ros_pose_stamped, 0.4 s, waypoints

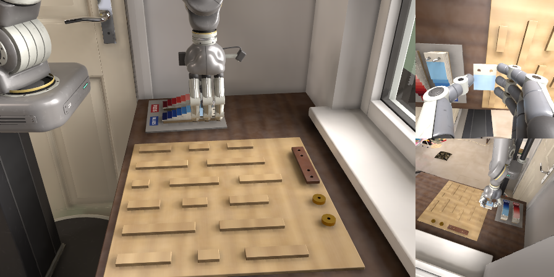R 498 45 108, 0 -1 -100, 11 -99 1, 46, tips 0 -36 176, 30 34 178, 0 34 178, -30 34 178. Camera 549 -877 548, -5 86 -50, 100 4 -2
pose: {position: {x: 0.4979, y: 0.0447, z: 0.1078}, orientation: {x: 0.998, y: 0.056, z: -0.002, w: 0.005}}
gripper: {position: 0.0463}
thumb: {thumb_x: 0.0000, thumb_y: -0.0358, thumb_z: 0.1757}
index: {index_x: 0.0303, index_y: 0.0339, index_z: 0.1783}
middle: {middle_x: 0.0000, middle_y: 0.0339, middle_z: 0.1783}
ring: {ring_x: -0.0303, ring_y: 0.0338, ring_z: 0.1781}

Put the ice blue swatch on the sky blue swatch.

pose: {position: {x: 0.4939, y: 0.1448, z: 0.1078}, orientation: {x: 0.999, y: 0.044, z: -0.001, w: 0.006}}
gripper: {position: 0.0315}
thumb: {thumb_x: 0.0000, thumb_y: -0.0321, thumb_z: 0.1752}
index: {index_x: 0.0303, index_y: 0.0314, index_z: 0.1779}
middle: {middle_x: 0.0000, middle_y: 0.0315, middle_z: 0.1780}
ring: {ring_x: -0.0303, ring_y: 0.0320, ring_z: 0.1778}
